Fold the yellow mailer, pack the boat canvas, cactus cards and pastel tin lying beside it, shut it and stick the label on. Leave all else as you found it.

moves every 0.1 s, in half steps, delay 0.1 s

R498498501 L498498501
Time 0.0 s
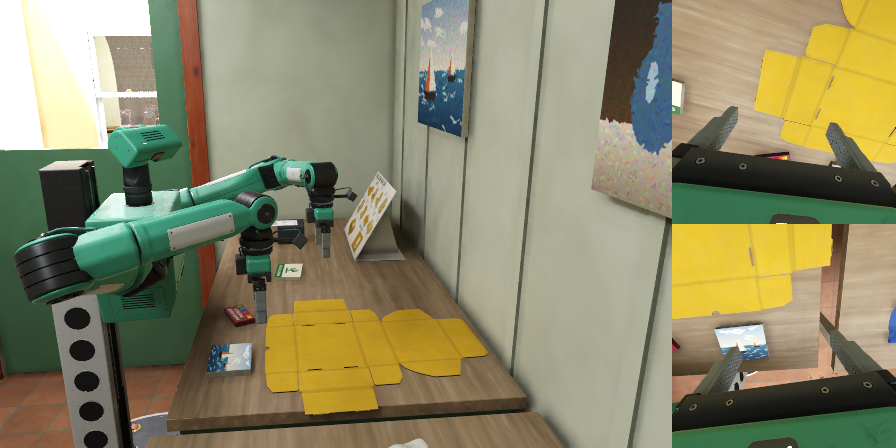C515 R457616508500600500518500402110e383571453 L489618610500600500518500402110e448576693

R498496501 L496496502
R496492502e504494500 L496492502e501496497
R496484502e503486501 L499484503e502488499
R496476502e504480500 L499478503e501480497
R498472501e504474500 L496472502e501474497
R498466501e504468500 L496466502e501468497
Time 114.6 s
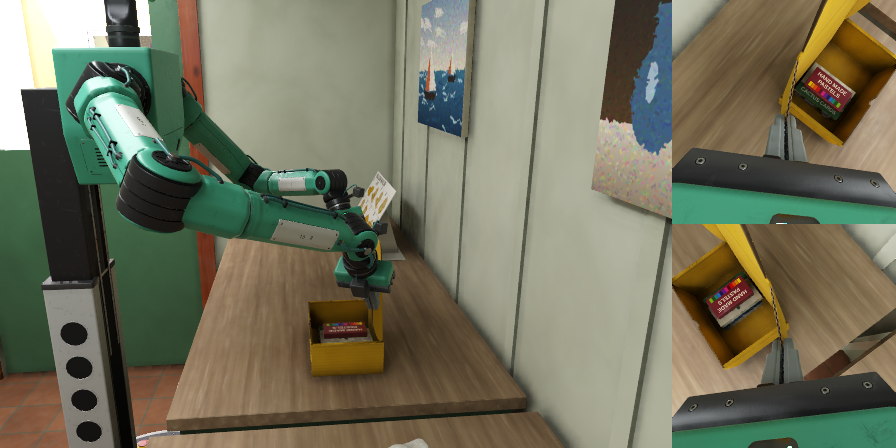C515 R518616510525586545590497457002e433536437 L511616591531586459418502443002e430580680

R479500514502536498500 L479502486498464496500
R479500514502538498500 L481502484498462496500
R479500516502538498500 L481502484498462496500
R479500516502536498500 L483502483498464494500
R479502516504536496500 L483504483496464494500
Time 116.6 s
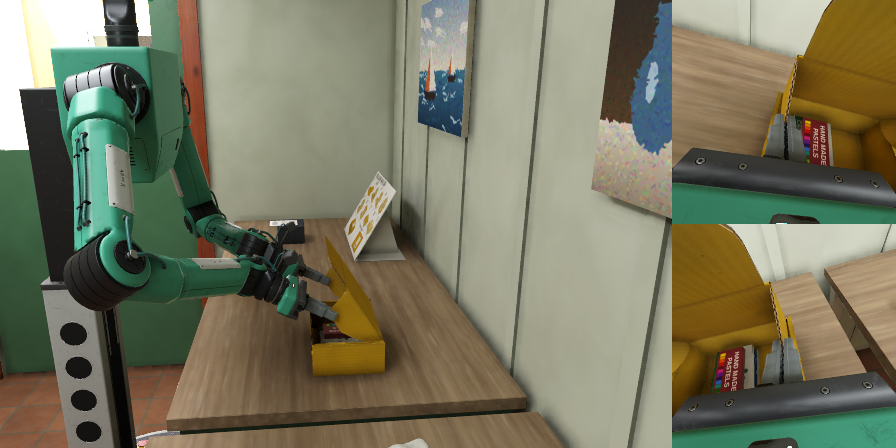C515 R498628523590543503501504400002e407569445 L493629575589544510514496401002e395604649

R482540499503498464500 L482540501505502464500
R484540499501498464500 L486540501505502464500e506500496
R484538499501498466500 L488538501505502466500e515498489
R488526501502498478500 L492524501504500478500
hold
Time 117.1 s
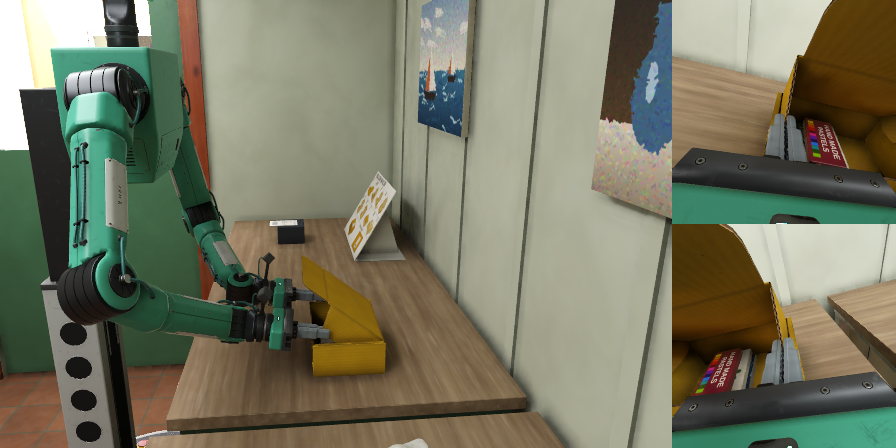C515 R494638522599511505504504400002e399580453 L489639575599511510510495401002e394604649

hold
hold
R496500502500498502540
R496500502500498502540
R496500502500500500540
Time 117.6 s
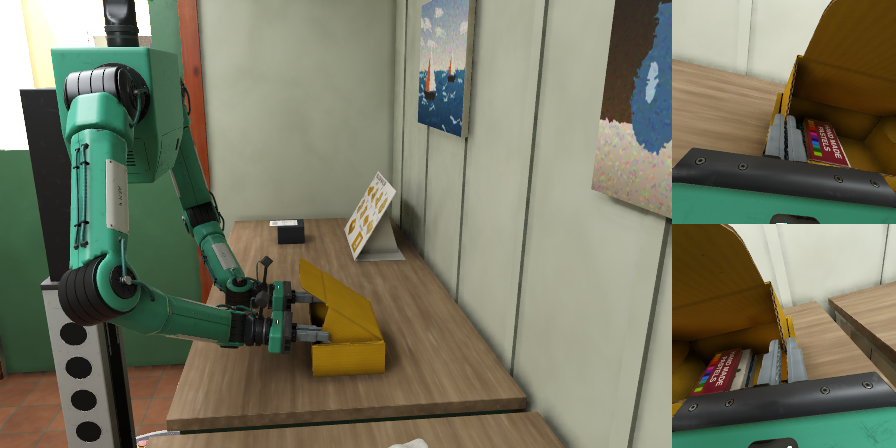C515 R494639522599510505505505400019e399581454 L489639575599510510511495401002e394604648

R500500500498500500538
hold
R500498500500500500500
R492496499
R456492499498500500500
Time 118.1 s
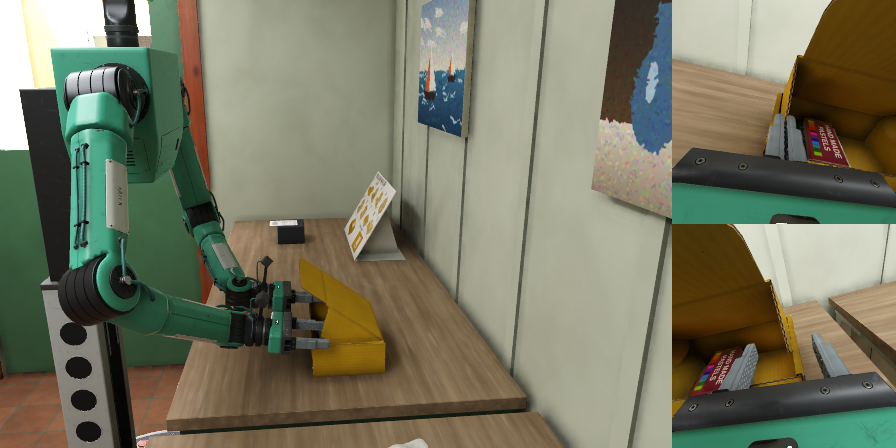C515 R494639522599510505505504400068e399581454 L489639575599510510511495401002e394604648

R422486498492498499500
R422478500482494501500 L498500502500500500500
R442472504472492502500
R458468505466490503500e496472472
R463466509464490503500e500472474
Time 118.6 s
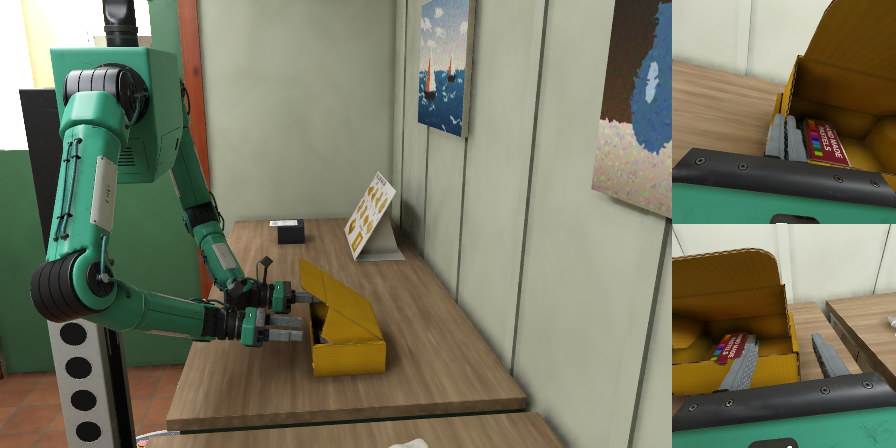C515 R478634522599513508509489401068e392577448 L489639575599510510511496401002e394604649

R471462516466490501500
R474458522466490501500
R480452529466490501500
R487448533466490503500
R491444537464490503500
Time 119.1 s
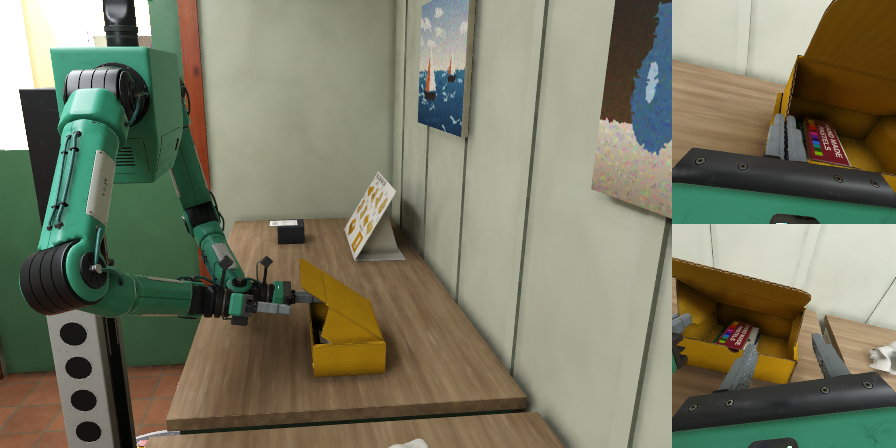C515 R471623527598519512519458411068e392571443 L489639575599510510511496401002e394604649

R491444537466490501500
R489446537466490501500e518498501
R489446535466490501500e522500504
R489446535466490503500e522504506
R489444537466490503500e521508512
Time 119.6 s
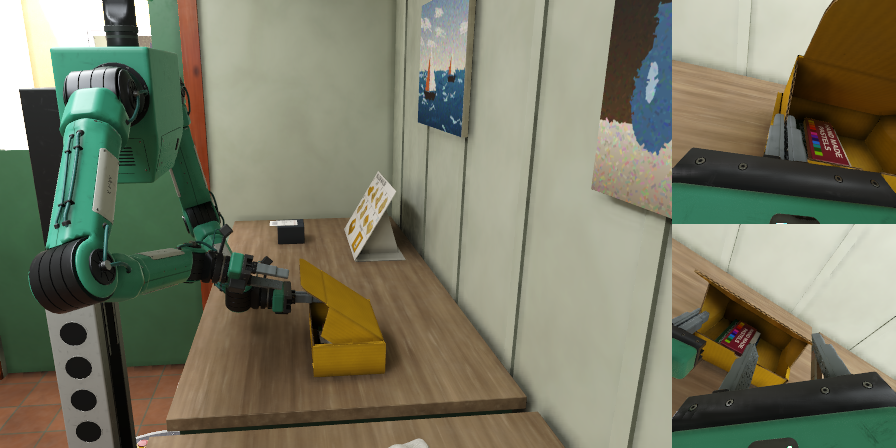C515 R469609536596525513527433431068e396570442 L489639575599510510511496401002e394604649

R491446537466490501500
R493446536466490501500
R497452534466490503500
R504458530466490503500
R518472527466490501500
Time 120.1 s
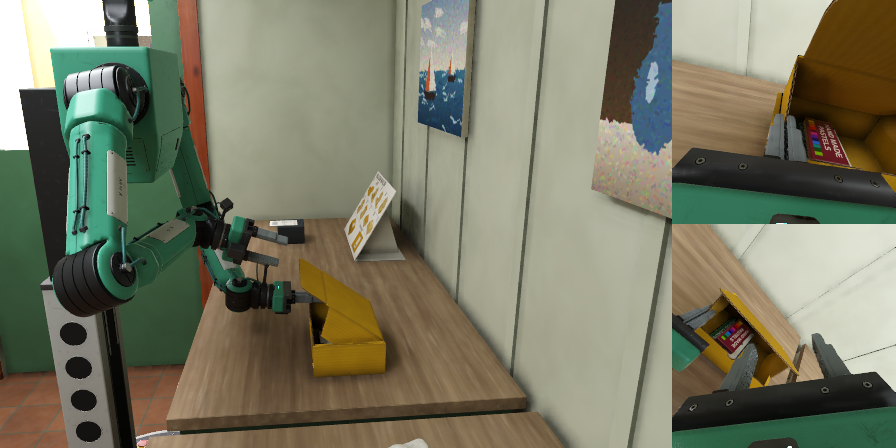C515 R468596546594533512535416458068e402573447 L489639575599510510511496401002e394604649

R530484522466490501500
R547498516464490501500e554502522
R561508513464490503500e559494519
R567516509466490503500e557490518
R564518507469492506500
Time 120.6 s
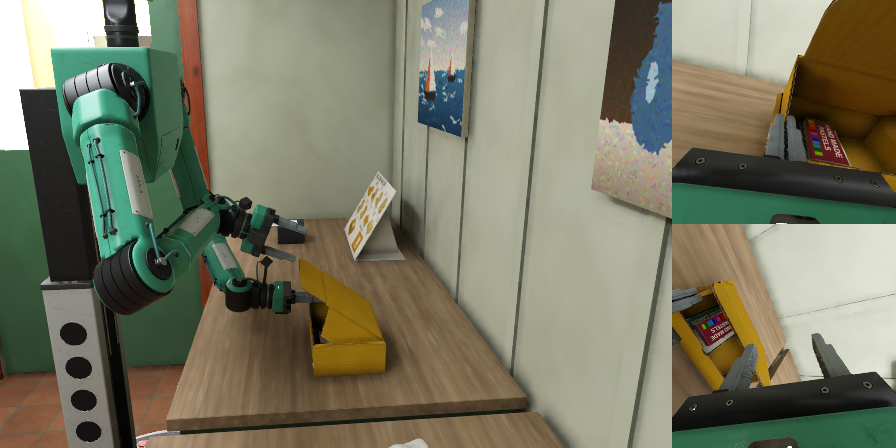C515 R480594550592539509539408491068e414575453 L489639575599510510511496401002e394604649

R532530504479494516500
R500542502490498529500
R484552501497500536500
R486558501499500538500
R494562502497500538500
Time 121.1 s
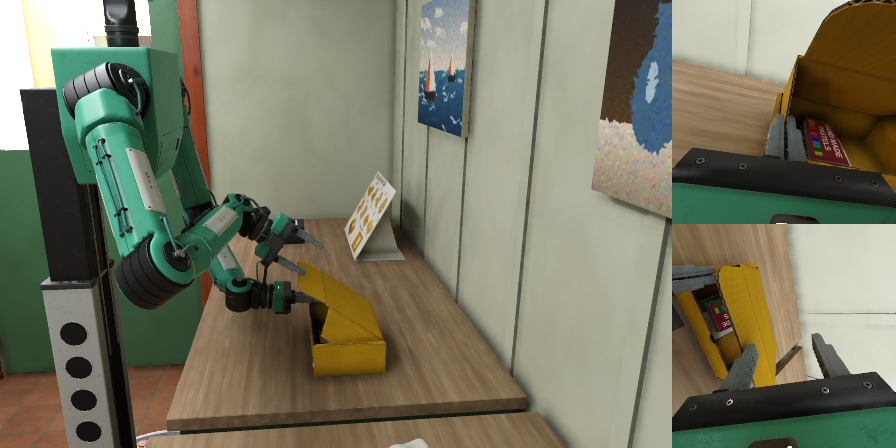C515 R485605550581559506559419504067e422574456 L489639575599510510511496401002e394604649

R504562502495500538500
R516560503497500538500e533494515
R522556504497500538500
R528550504497500536500
R530542504497500536500
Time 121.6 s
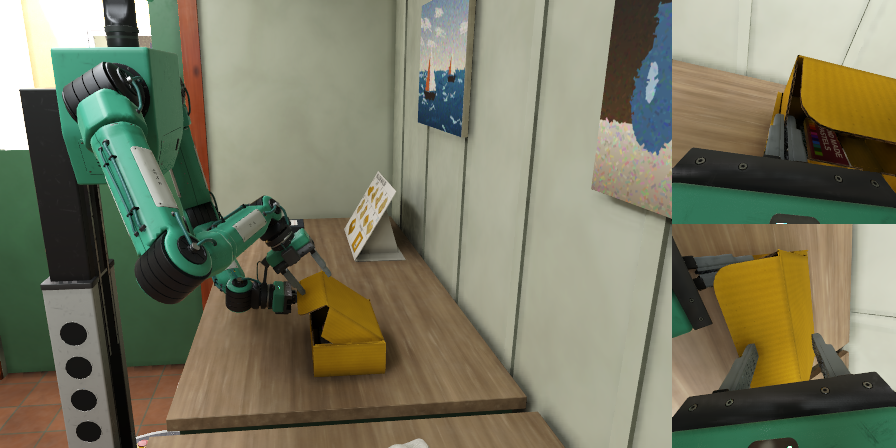C515 R488621550555584504583445507067e429573459 L489639575599510510511496401002e394604648

R522526504497500536500
R508510503497500534500
R490490501497500534500
R478476500498500532500
R482478501498500520500
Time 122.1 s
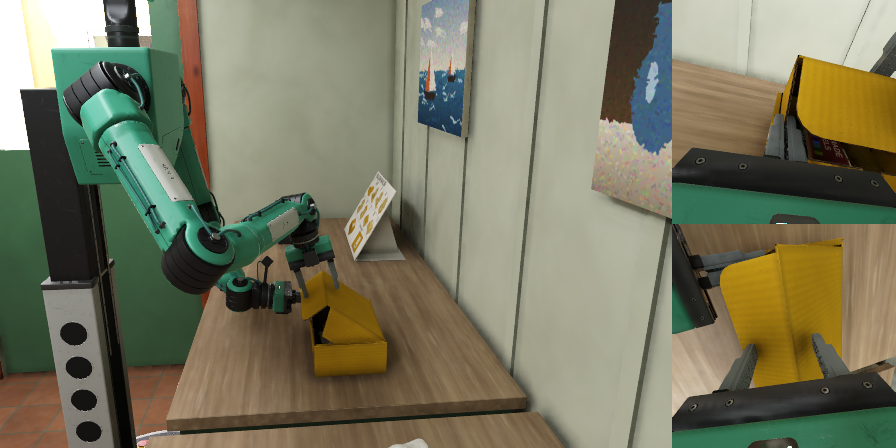C515 R490624551523597502597476508068e437571465 L489639575599510511511496401002e394604648

hold
hold
hold
hold
L498498502500500500512
hold
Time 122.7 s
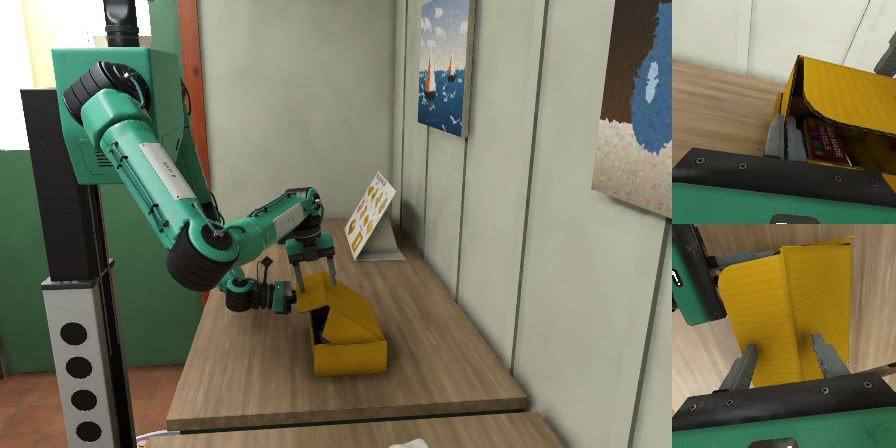C515 R488622550518598501598482508068e439570466 L489639575599510510511496401002e394604648

hold
hold
R500500500500500502500 L492498501
R504504500499498512500 L462496499500502502500
R508506499498494520500 L436492499500506502500
R506504500499494514500 L451494512498516504500
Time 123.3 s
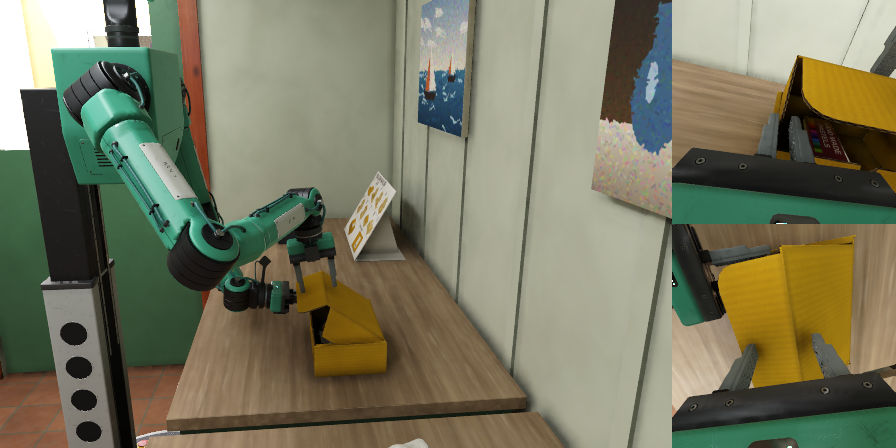C515 R489622550514599501599486508068e440570467 L486639575599511510510496401014e392605649

L482496525498528506500
L502498530499534508500
R498498502500500500500 L508498531499534508500
L512500525497534508500e530470583
L519500519497534508500e540466575
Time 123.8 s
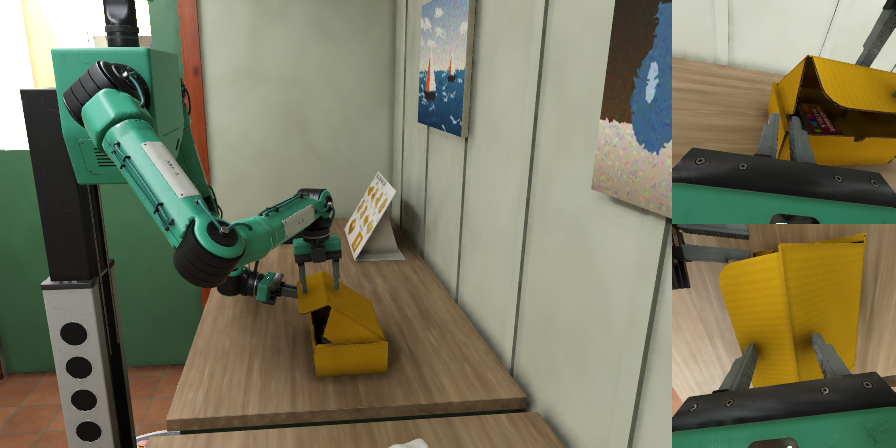C515 R489623550507600501599493511068e442570468 L481639580598517486487495401014e390602669

L531500510499534508500
L544500503499534510500
L550500500497534512500
L550500500497534512500
L548500500499534510500
